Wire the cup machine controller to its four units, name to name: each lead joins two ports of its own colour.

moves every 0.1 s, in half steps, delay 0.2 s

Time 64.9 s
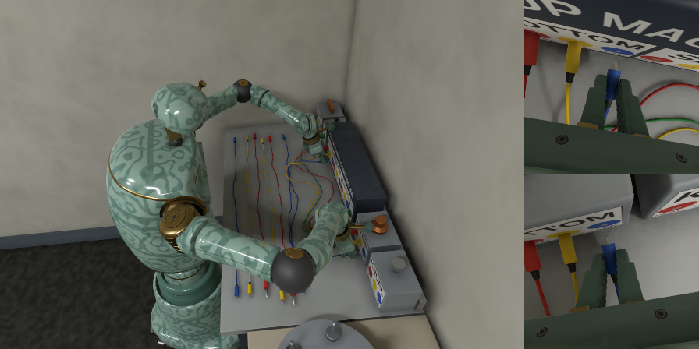C543 R561733404538592502506500400013e509654344 L555733518539592501504500400013e474664554

L499500501
R500498500
L499500501
hold
hold
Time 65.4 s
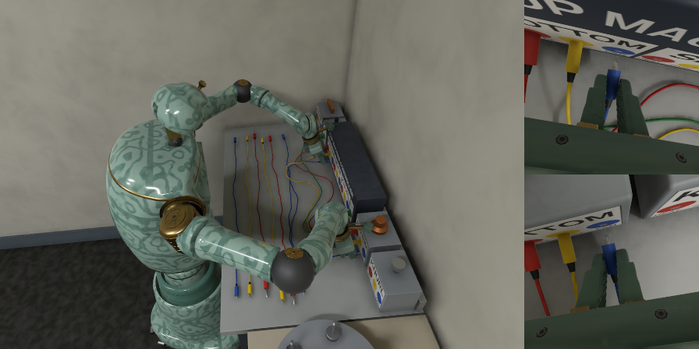C543 R561733403538592502506500400013e509654344 L555733518539592501504500400013e474664554

hold
R506498500501500499500 L506498500
R513496499500498497500 L514496500
R516496499 L516496499
R514498500 L516498499
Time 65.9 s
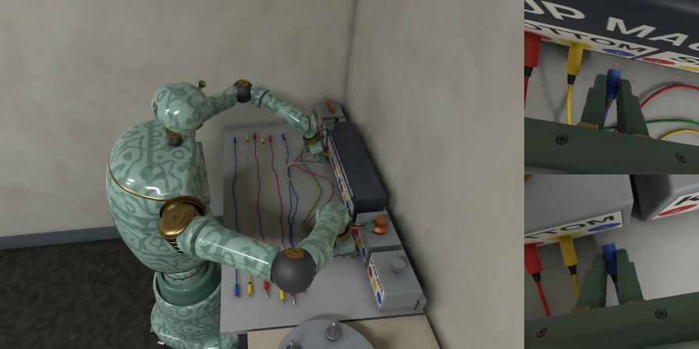C543 R563733404539592503506500400013e509654344 L556733518539592501504500400013e474664554

R516500502 L517498501e512496486
R521500502 L521498502
R527498502 L527500502
R528498501 L527500502
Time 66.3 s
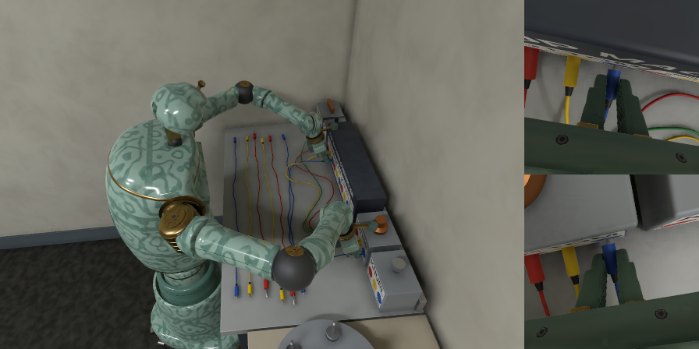C543 R566732404538592502507500400013e510654346 L560733518538592501504500400013e477664551

R525498501 L524500502
R523498501 L521500502
R513498502 L513500502502500496500
R503498500502500493500 L503500500
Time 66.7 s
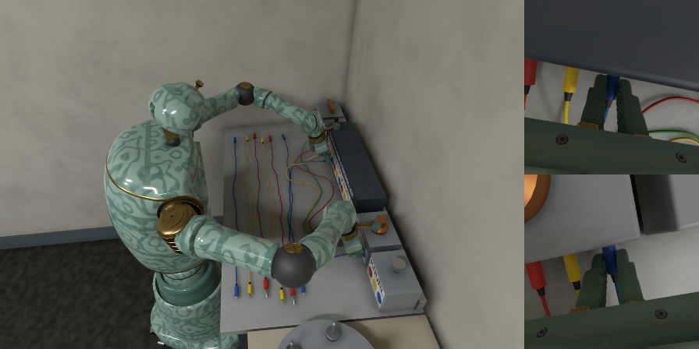C543 R566732404537593502506500400013e510655347 L560733518537593501505500400013e478665549

L501500501
R503498500 L503500500
hold
R504498499
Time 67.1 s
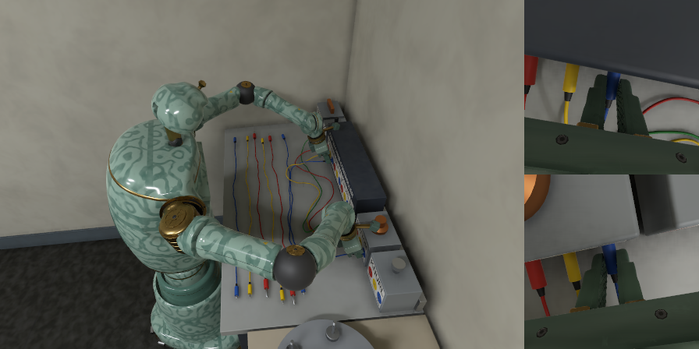C543 R566733404539592503506500400013e510655346 L560733518538592502505500400013e478664551

R500500500500500500500 L500500500500500500500
hold
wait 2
R500500500500500500512 L500500500500500500511
hold
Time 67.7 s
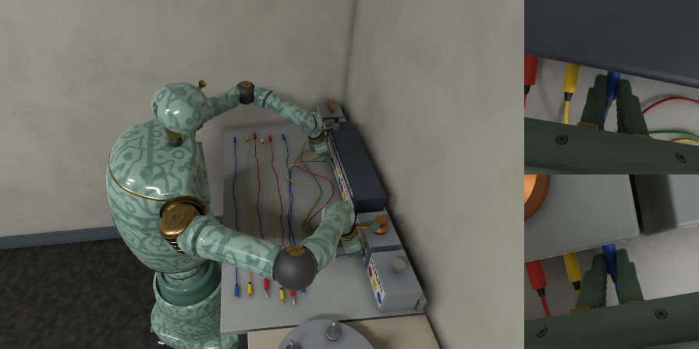C543 R566733404539592503506500400013e510655346 L560733518538592502505500400013e477664551

hold
hold
L497496500
R492482497500502500500 L492480500500496497500
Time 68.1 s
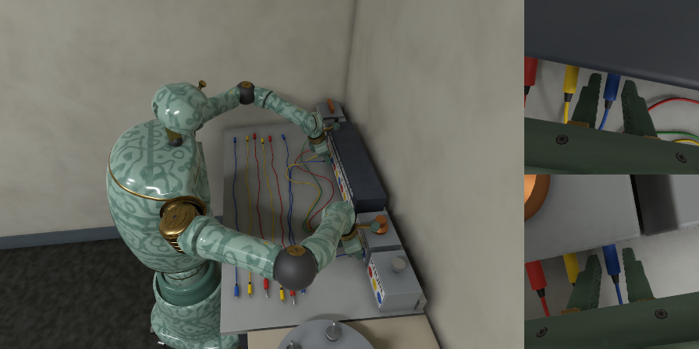C543 R567733404539592503506500400025e510655346 L560733518538593502505500400024e477664551

R485462495499508499500 L483458505500490497500
R475456494499522499500 L470448517500474500500
R468462489500538500500 L461454531500458500500
R465476483500546500500 L459472547500448500500
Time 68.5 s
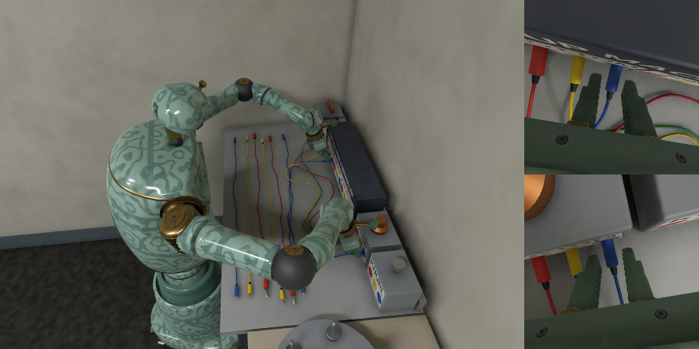C543 R564728403540592500501500400025e509652345 L558727519539592504510500401024e476662552

R462490480500548500500 L456488561500446500500
R458500479500546500500 L453496569499446501500
R454506477500546500500 L452498572499446501500
R451508474500548500500 L452502572501446501500e474482519
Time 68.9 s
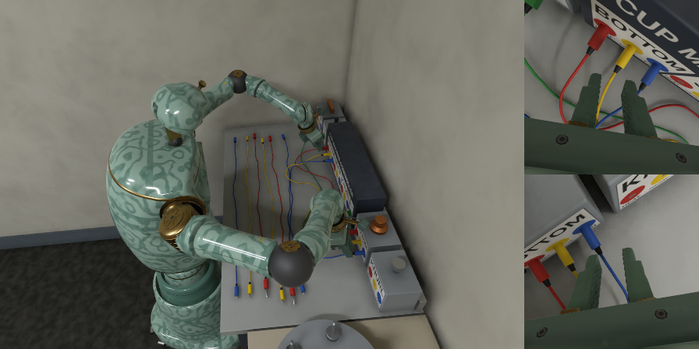C543 R557724400537592488468500405025e508649345 L549722530535592518547500411024e471655557

R450512473500548500500 L451500571501446501500e477484516
R450512473500546500500 L451500571501446501500e477488516
R448512474500546500500 L451502571500446500500e473488518
R448514474499548501500 L453500569500446500500
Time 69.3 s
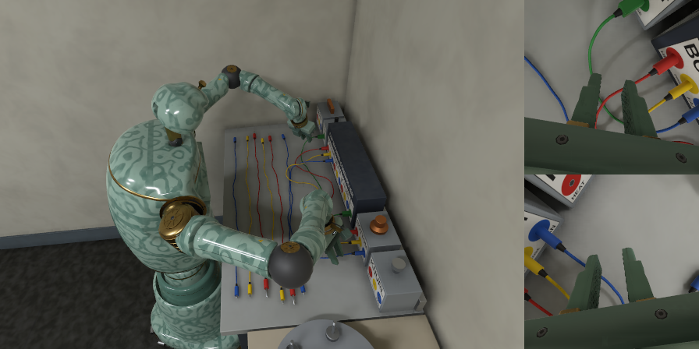C543 R545726393530592475434501425025e508649344 L537723548523592532581500441024e463651563

R450514476499548501500 L450500569500446500500
R450514476501546501500 L451506568501446501500
R448512477501546501500 L453512564501446501500
R447512476500548500500 L454522557500446500500
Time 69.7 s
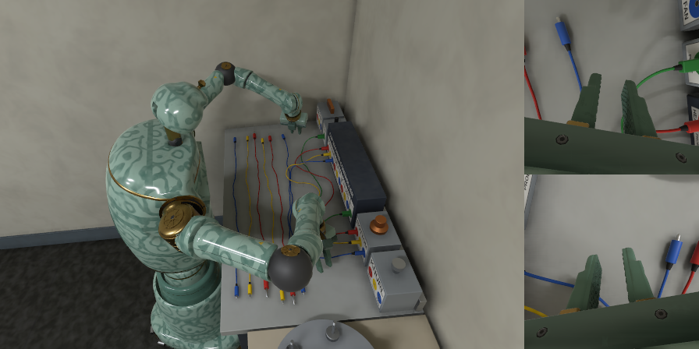C543 R535729389520592466414500449025e507651343 L528723561511592537596500473024e459650566

R447512476500546500500 L456536552500448500500e490528512
R450512479500536500500 L463544546500460500500
R457512480499526501500 L471542536500476500500
R471506486499514501500 L481526521500488500500
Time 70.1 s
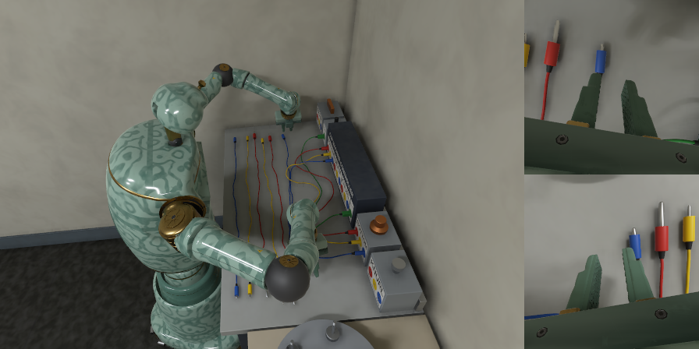C543 R524732384508592462402500481025e506654339 L519730573495592538599500512024e455653569

L491510508
hold
hold
R500500500
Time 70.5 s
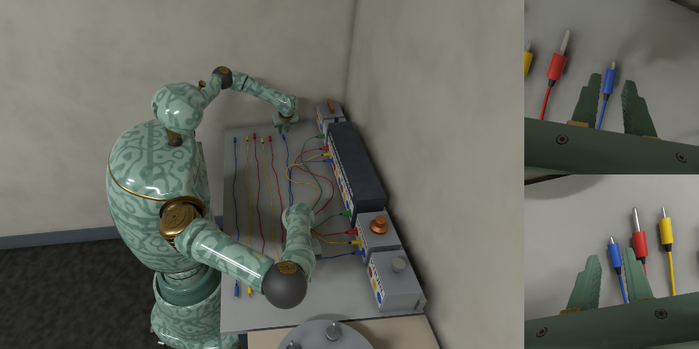C543 R519733381504592461401500490025e504656337 L516734577492592538598500520024e454656570

hold
hold
L500498497
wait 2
L499498501
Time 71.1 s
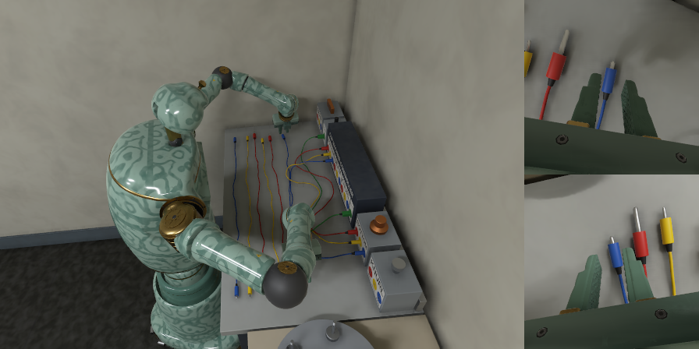C543 R519733381504592461401500489025e504656337 L516734577492592538598500520024e454656570

hold
R497508500500500500497 L500508500
R497530500 L499530499
R499546499500498500500 L499544499
R499540499 L499538499
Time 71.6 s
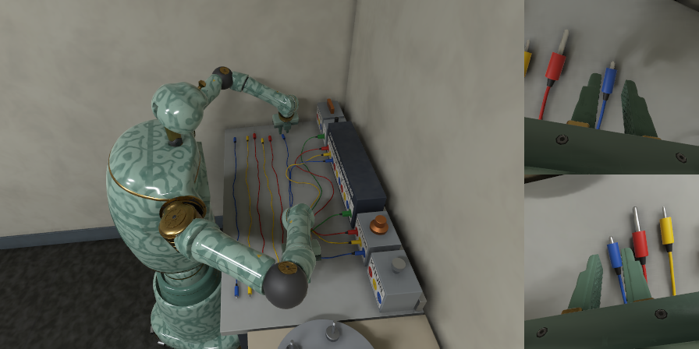C543 R519735381504592461401500489022e504656337 L516736577492592538598500520024e454656570

R497524500 L499524499
R497510500501500499500 L499510501
L499502501
hold
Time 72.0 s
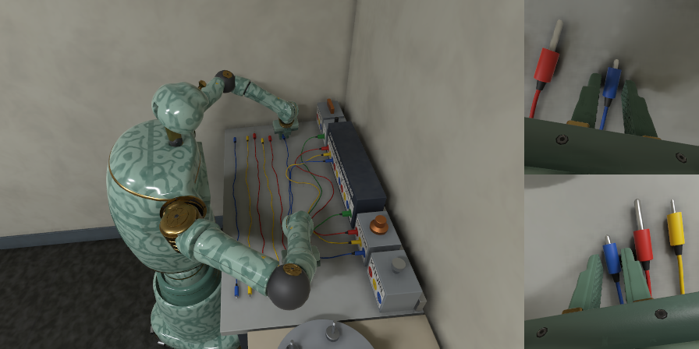C543 R519742381504592461401500489022e506661338 L516743577492592538598500520024e456660569

hold
R500502500500500500479 L500500500500500500476
hold
hold
hold
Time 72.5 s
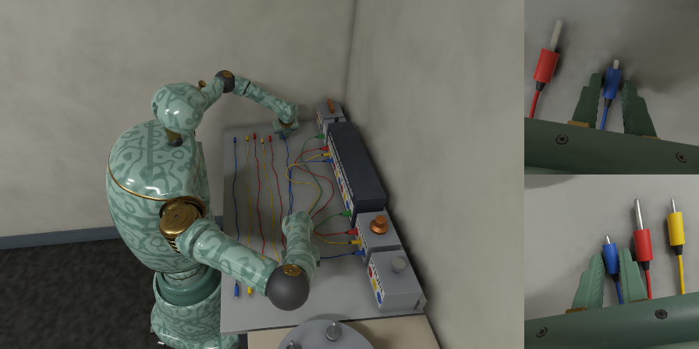C543 R519742381505592461401500489013e506661338 L516743577492592538598500520013e456660569

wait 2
R502480511500498500500 L503482497500508500500
R506458530500492500500 L507462496500518500500
R515446563500476500500 L513452496500534500500
R524448590500462500500 L516454496500546500500
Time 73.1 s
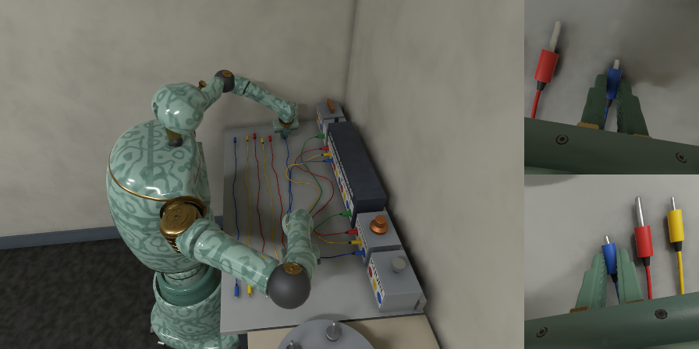C543 R520740383505592461401500487013e506660339 L516741577494592538599500516012e455660570

R533464609500452500500 L517460498500552500500
R536482617500450500500 L520464498500552500500
R537488619501448499500 L525470501500552500500
R537490619503448500500 L532476502500552500500
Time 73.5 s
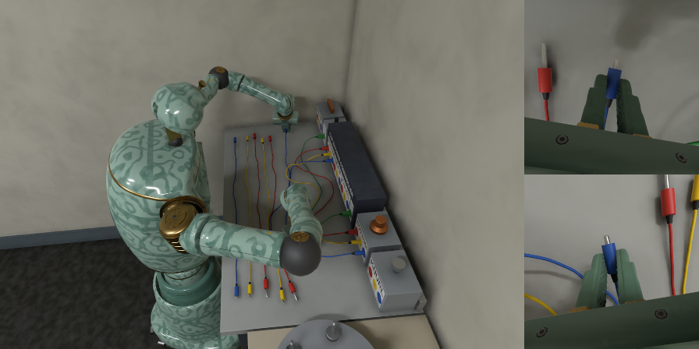C543 R525731403516592464409500459013e513653353 L520731576507592538598500481012e450657572

R537490621503448500500 L537482504500552500500
R537490621501448499500 L541486508501552499500
R537488621501448499500 L544492508501554499500e500504500
R537488621501448499500 L545494510500554500500e506504497
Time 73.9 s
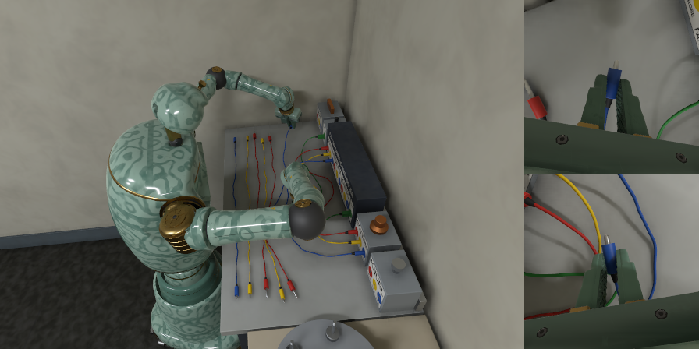C543 R534728432529592474434500425013e519650380 L528726577522592532581501441012e447658574

R537490621501448499500 L546494509500552500500e514508495
R536490620501448499500 L546498509499552499500
R536490620501448499500 L544502508500554497500
R536492620503448500500 L539506507501554499500
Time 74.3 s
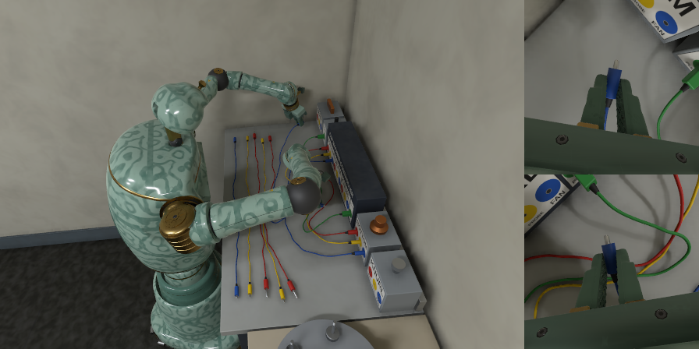C543 R541726455536592485463499407013e519651394 L537726579531592522556500417012e449659573

R542502615503452500500 L537512504501554499500
R546518602501460499500 L537520501500550500500
R545532565501476499500 L534530501500536500500
R536540527 L528534501501520499500
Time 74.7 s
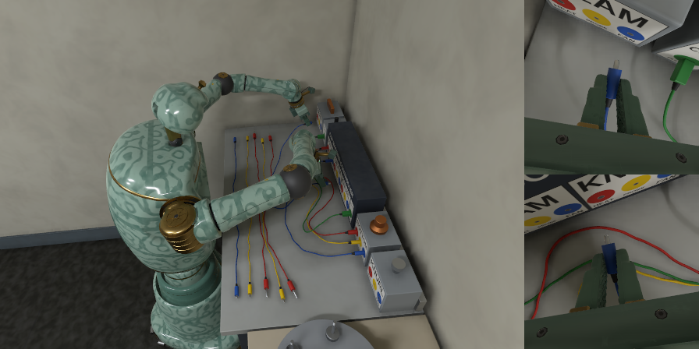C543 R550726481538592499498500400013e515655411 L546728580538592507520500402012e453664571

R523528504 L516522499501510499500
R509510497500500497500 L504506499
hold
hold
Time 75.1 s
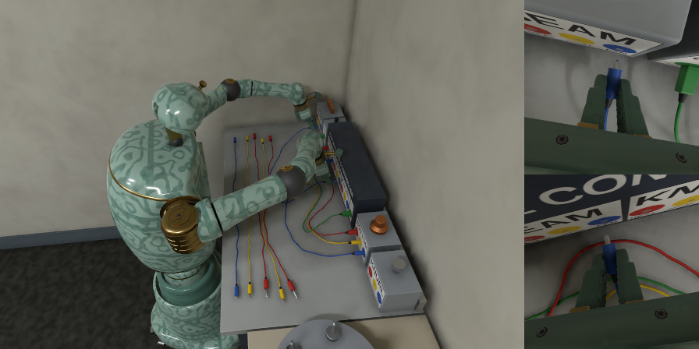C543 R556733487539592502506500400013e512663420 L551734580539592502506500400012e459669567

hold
hold
R500498497
hold
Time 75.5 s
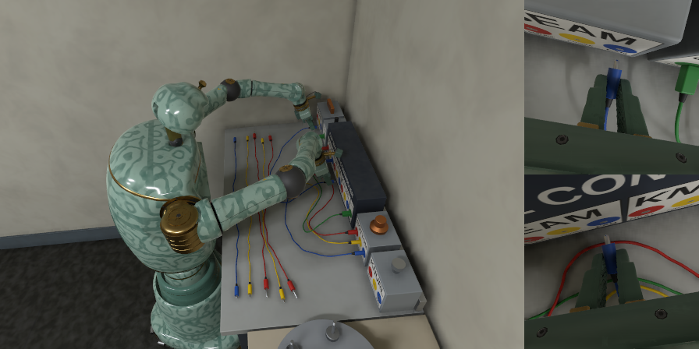C543 R556733487539592502506500400013e512663420 L551734580539592502506500400012e459669567

hold
hold
R510500499500498500500 L506496500501500501500
R518500499501498499500 L513496499
R520500501501498499500 L516496499
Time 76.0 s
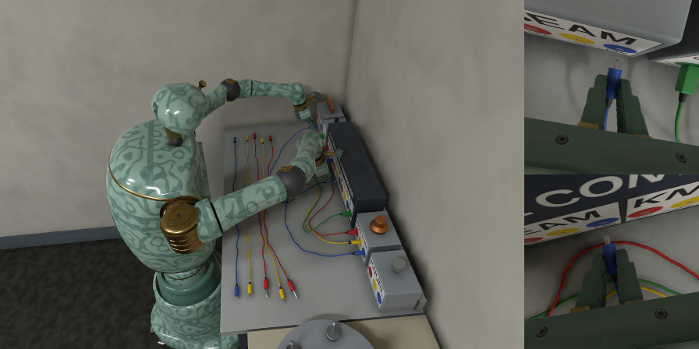C543 R556733487539592502505500400013e512663419 L551734580539592502506500400012e459669567

R517498501 L514498500
R517498501 L517498501
R524498499 L521498502
R528500501 L527498502
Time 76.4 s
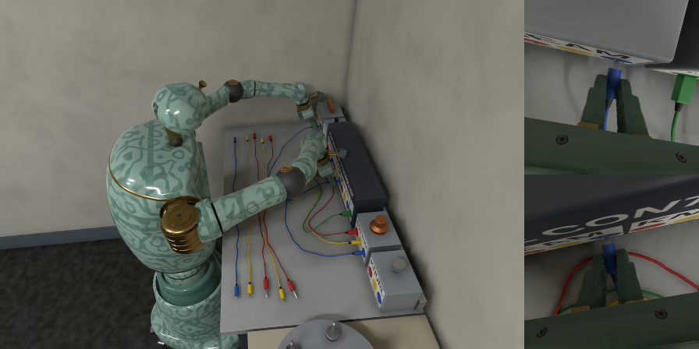C543 R560733487539592503507500400013e512665421 L554734581538593502506500400012e464670563

R533500500 L528498501
R528500501 L523498501
R524500499
R514500500 L510496502
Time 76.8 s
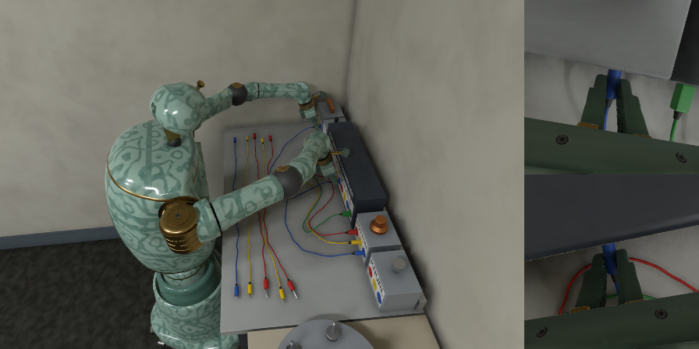C543 R561733487538593503507500400013e510666423 L556734581536593502505500400012e468671560

R506500500 L500496500
R504500499 L500496500
L501496499
R506500497
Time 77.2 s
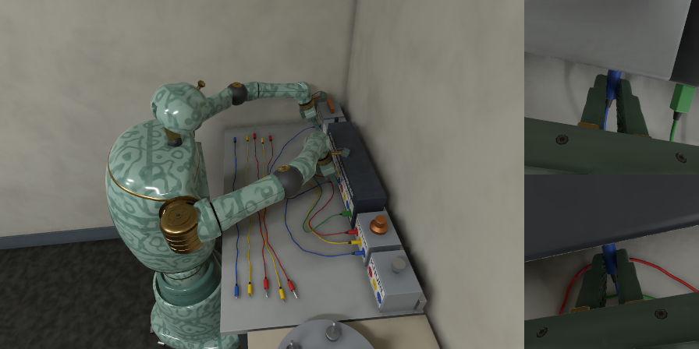C543 R562733487539592503506500400013e511665421 L556734581537593502506500400012e466670562

hold
R500500500500500500500
L501496499500500500500
hold
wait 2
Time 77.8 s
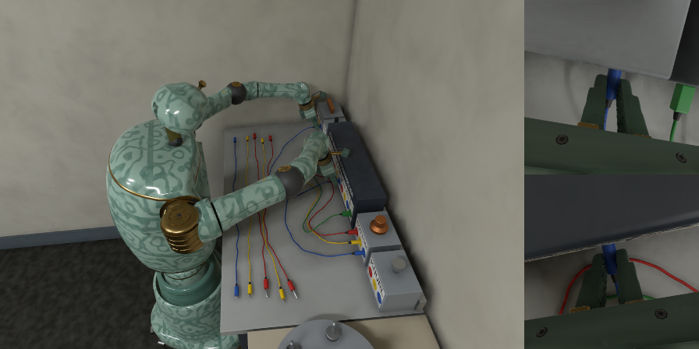C543 R562733487539592503506500400013e511665421 L556734581537593502506500400012e466670562

R499498499
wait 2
R499498501500500500510 L501496499500500497514
R499498501500500500509
hold
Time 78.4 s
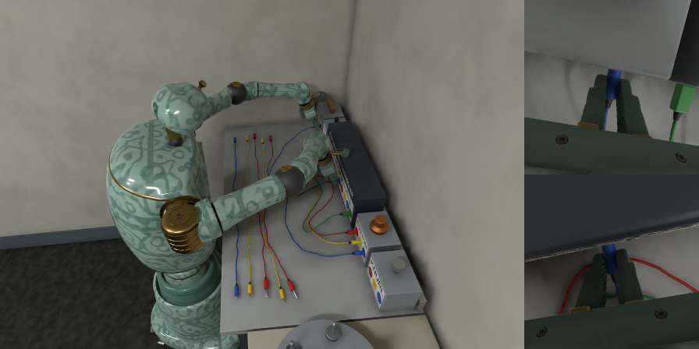C543 R562733487539592503506500400013e511665421 L556734581537593502506500400014e466670562

R500500497
L497500500
R494484497500502497500 L492486500500498500500
R486462494500504497500 L482466501500492500500
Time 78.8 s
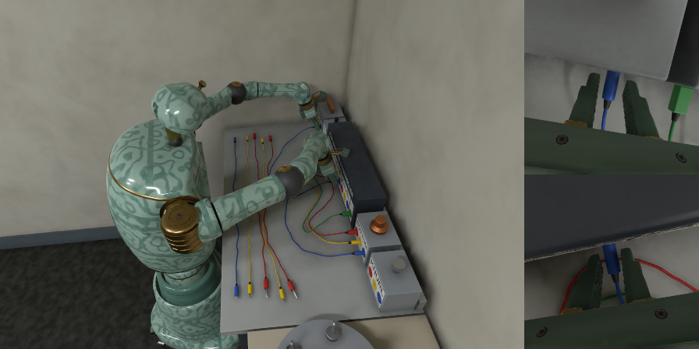C543 R562733487539592503507500400022e511665422 L557734580538592502506500400026e466670562

R470452468500516500500 L472456499500480500500
R453458432500532500500 L463462499500464500500
R445476403500542500500 L458474496500454500500
R447496388501544501500 L453488494499450501500
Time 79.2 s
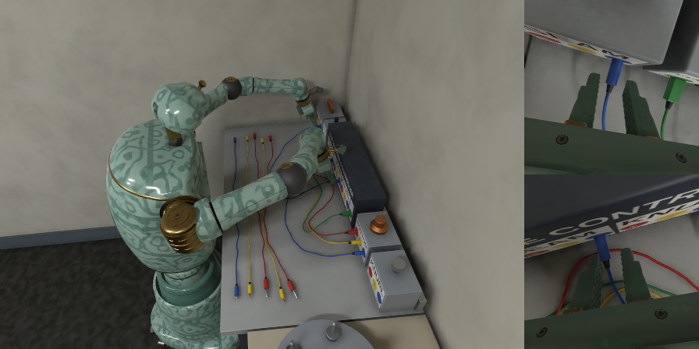C543 R557725482540592499498500400022e513659418 L552727581538592507517500401026e461667566

R447508382500542503500 L448500494499450501500
R447512379499542501500 L445506494500450500500
R447514379499542501500 L441510492500448500500e471484513
R447512379499542501500 L439512494500448500500e474484511
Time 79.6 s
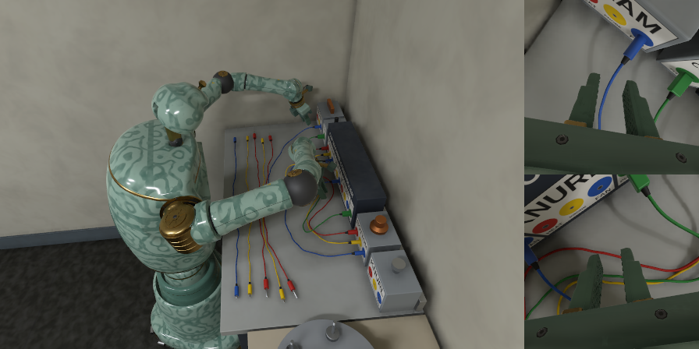C543 R546725459538592488468501405022e517650400 L542725580533592520551500414026e453662571

R447514379499542501500e503500415 L441512492500450500500
R446512381500542503500e498506414 L439512491499450501500
R443514381500542503500e493504413 L439512491499450501500
R446514381499542501500e487504410 L439514491500450500500
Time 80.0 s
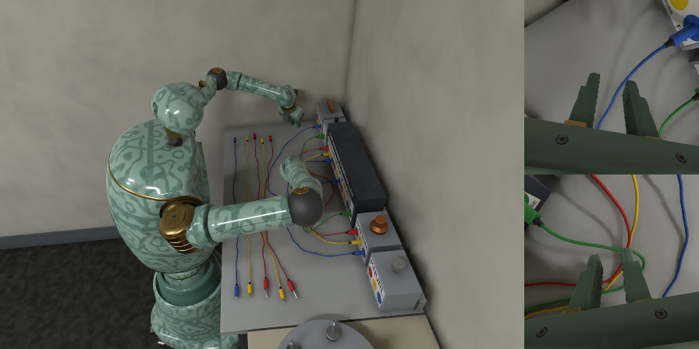C543 R533728430531592477438501422022e518648377 L528728578522592532582500443026e447659574

R446512381499542501500e482512410 L439512491500450500500
R444512382499542501500 L437512491500448500500
R444512382499540501500 L438512490500448500500
R444512382499538501500 L438512490500450500500
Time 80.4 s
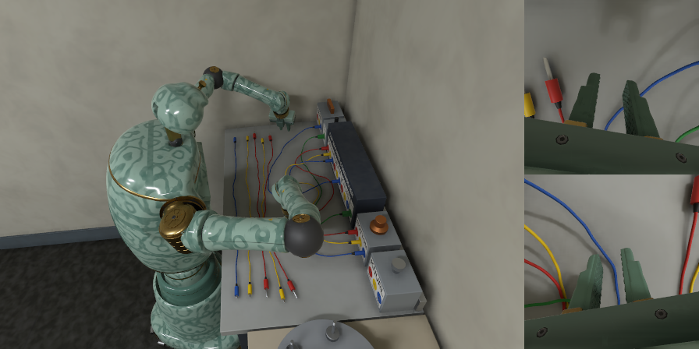C543 R521731405523592469417501444022e514650357 L515731576509592538597500477026e443658575

R451510398499530501500 L440512488499458501500
R461508421499518501500 L445512488499470501500
R477506453 L463508493500484500500
R491502481 L482504498
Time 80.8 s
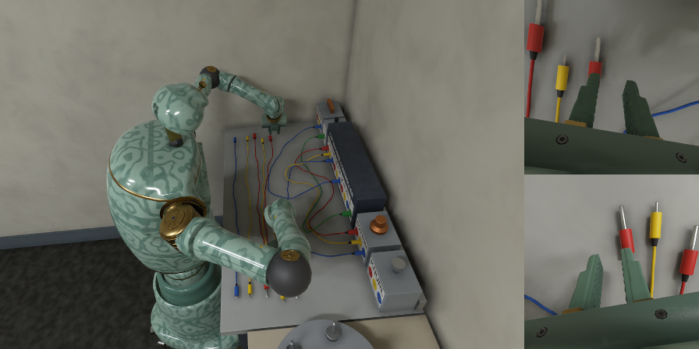C543 R512733386516592465408501462022e507652341 L503733574498592539600500505026e440658576

R497500494
hold
hold
hold
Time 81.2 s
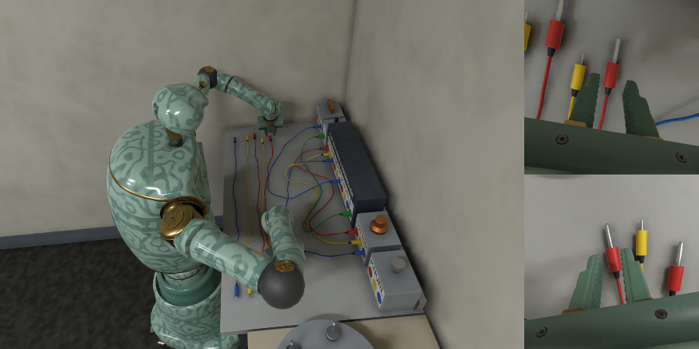C543 R510734382515592464407500463022e503653336 L500734574497592539600500510026e438658577

hold
R499500501
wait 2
R499502501500500500505 L500502500
R500522506500502500500 L498522507500498500500
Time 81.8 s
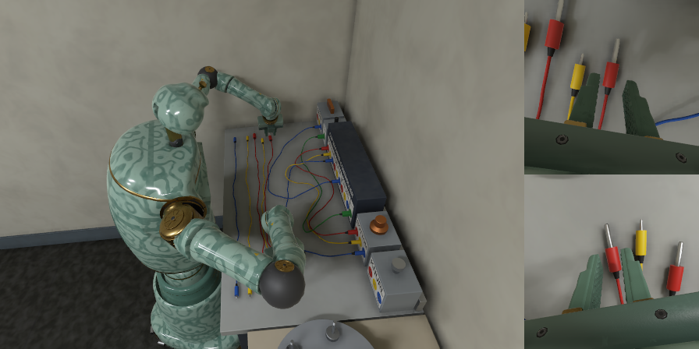C543 R510734382515592464407500463022e503653336 L500734574496592539600500510026e438658577

R501544507 L498542513
R501544504 L498542510
R499530501500500500500 L500528503500500500500
R497514500 L499514499
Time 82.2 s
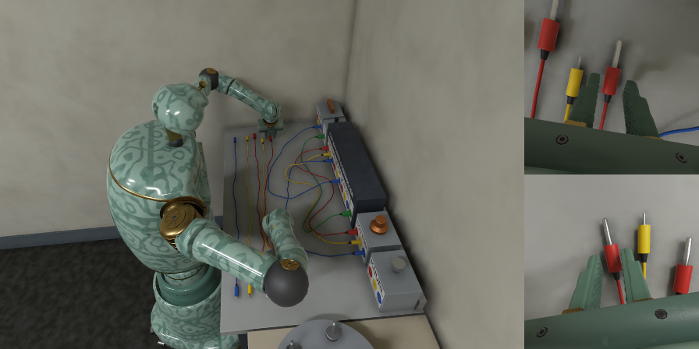C543 R510740383514592464407500464027e505656338 L500740576496592539599500511026e439660577

hold
R500502500
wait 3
R500502500500500500474 L499500501500500500474
hold
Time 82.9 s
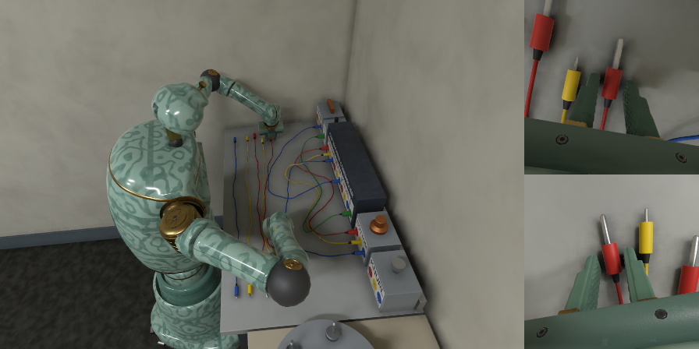C543 R510742383514592464407500464027e506658339 L500743576496592539599500511026e440662577

hold
hold
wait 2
R504478513 L507478499
R509456530 L517456498501502501500
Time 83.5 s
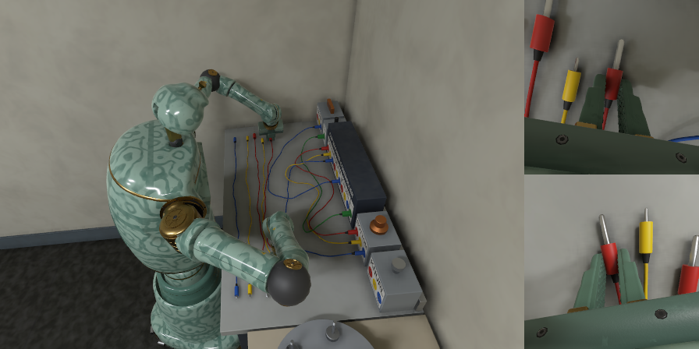C543 R510742383514592463407500464015e506658339 L500743576496592539599500511015e440662577

R526442557501496499500 L530446502504518504500
R547444582504490499500 L538450508507534507500
R563456600507478496500 L544462511507544510500
R569470608510468493500 L545474513508546512500
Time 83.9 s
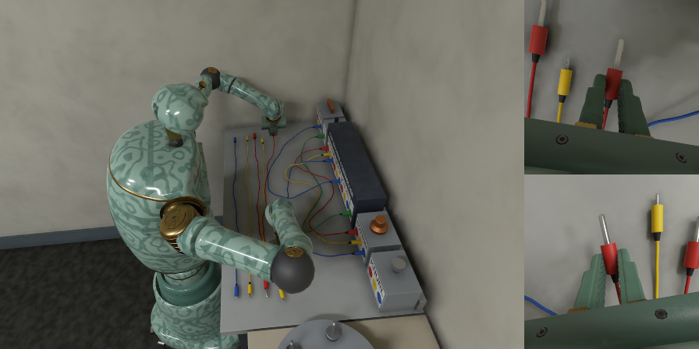C543 R515733392516592465407501462015e509654344 L504734576498591541600502502015e441659576

R560482616512460492500 L545480518510546510500
R547490626514456492500 L546482520511548509500
R535494631516456491500 L542488524508548509500
R528496630516458491500 L540490528508546509500
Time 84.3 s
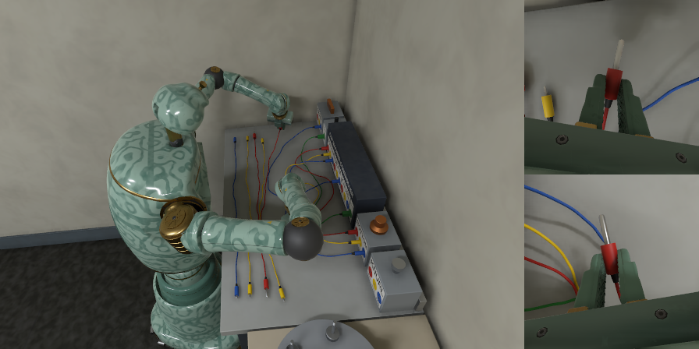C543 R528727416526593476420508441015e515649360 L514729579505589546594511468015e445658575

R526496632514458489500 L539490532510546510500
R524496634513456491500 L540492534510548510500
R523496632514456492500 L537494537508548509500
R523496632516456491500 L536494538508546509500
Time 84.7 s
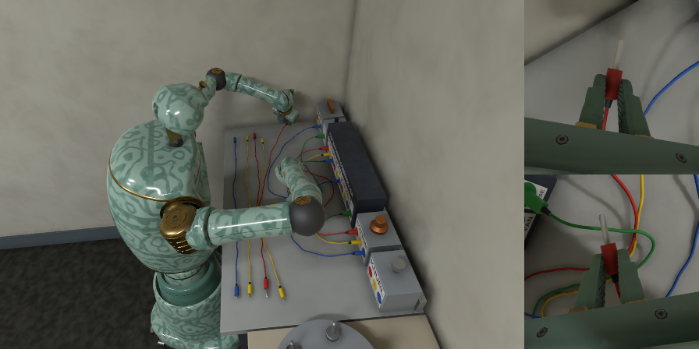C543 R534726444537593495442519421015e519651377 L523727586515586548576521439015e446659574

R523496632516456491500 L537494537511546509500
R523496632516456491500 L537496534510548510500
R523494632514458489500 L534498534510548510500
R521496631513458491500 L534502531508548509500
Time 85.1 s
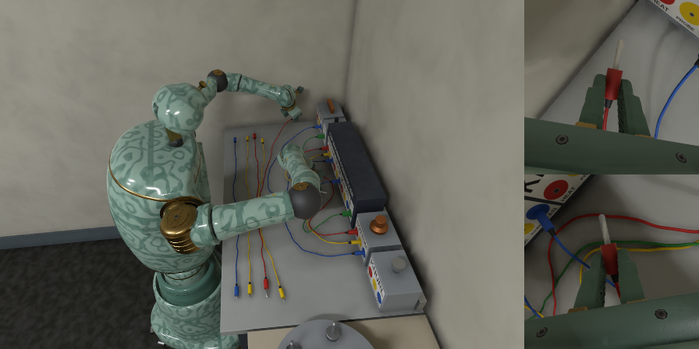C543 R539725473540590517471530409015e520655393 L532726594525585547549531418015e447661574

R524508625512462492500 L535512525510548510500
R533522611512470492500 L536520518508544509500
R536536570509482495500 L535532511507530504500e530512485
R533542529 L529536508504516502500e533514483
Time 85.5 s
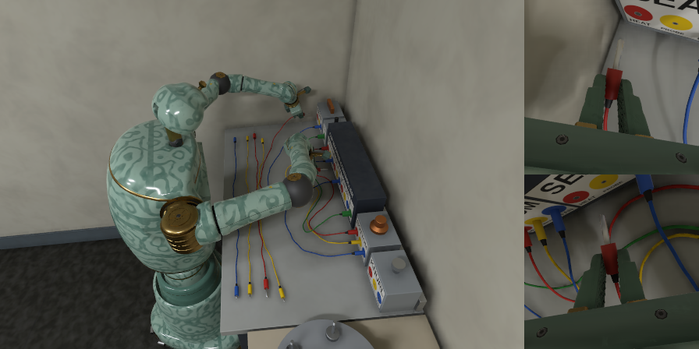C543 R546727504537585537502539408015e515665414 L540729600535585541512539409015e451665572

R521530505 L518522502
hold
hold
R500500497
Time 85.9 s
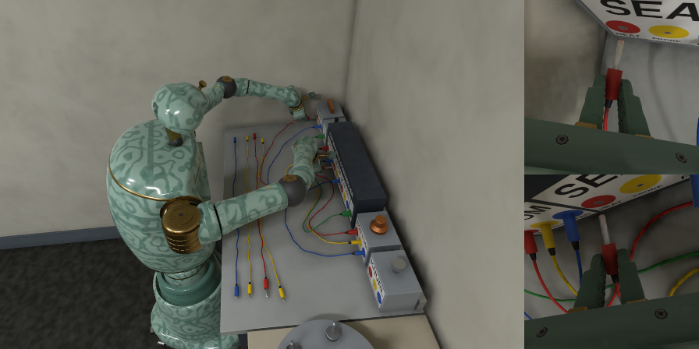C543 R550733508537584540505541409015e513671418 L545734601537584540505541409015e455667570

hold
hold
hold
R506496500500500497500 L506498500
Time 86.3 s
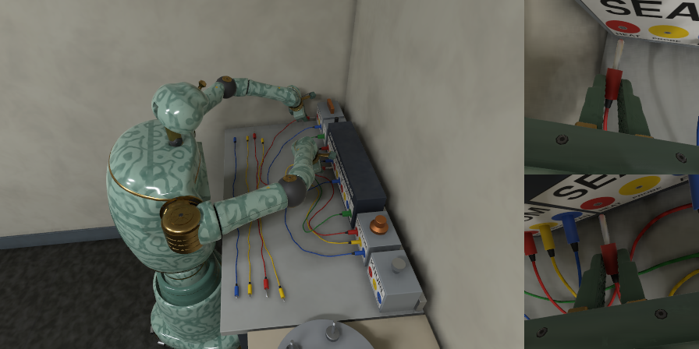C543 R550733508537584540505541409015e513671418 L545734601537584540505541409015e455667570

R511496500 L516496502500500503500
R514498500 L517498501
R517498501 L517498501
R520498501 L521498502
R525498501 L527496502
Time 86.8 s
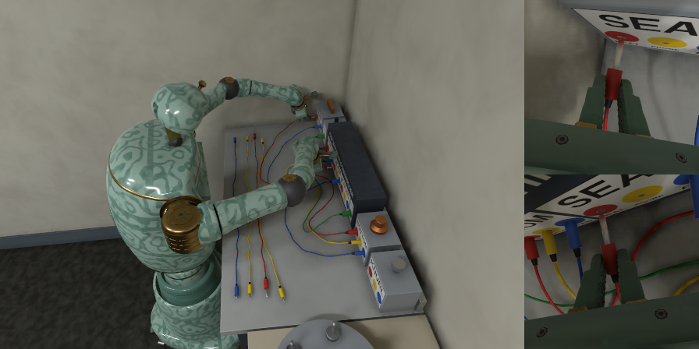C543 R553733508538584540505541409015e513671418 L547734602536585539504540409015e459668568

R531498501 L530498502
R534498501 L532498502
R537498501500500497500 L535498503
R542498501 L542498504
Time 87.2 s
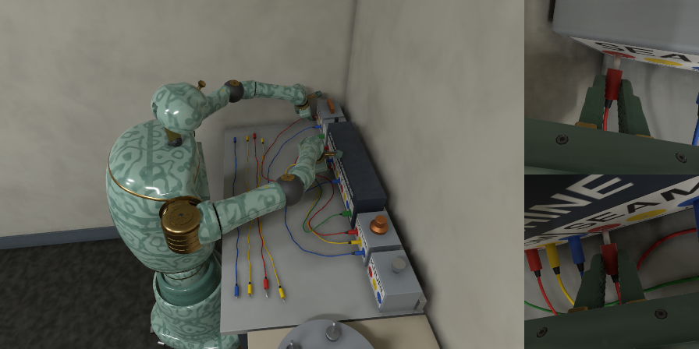C543 R557733508537584540505541409015e511673420 L552734602535585539504540409015e464669563

R541498503 L538498505503500494500
hold
R511498500 L511496503
R503498500 L501496501
